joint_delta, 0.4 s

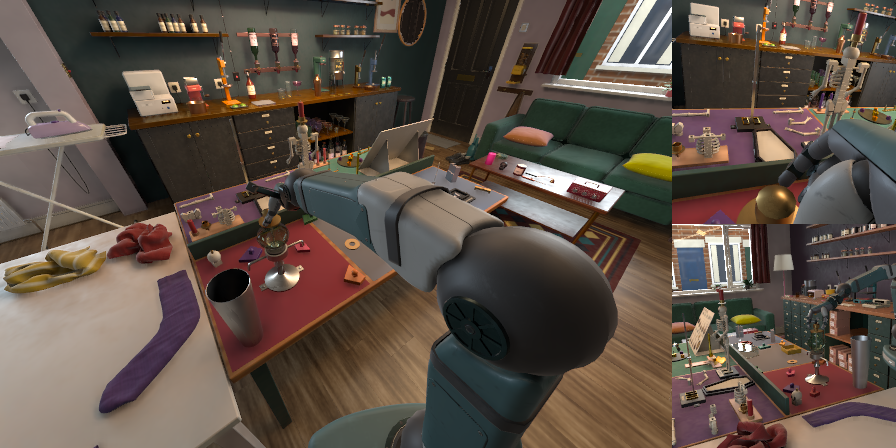R joints -25 3 106 19 44, 570 271 1077, 16 53 -83, 98 -16 9, 33, tips 15 13 124, 15 80 125, 6 44 75. Torso joints 491. Camera 25 161 1455, 78 -11 -62, -14 -99 0

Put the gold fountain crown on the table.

R503477563405647484t500511500i500488500m499500499
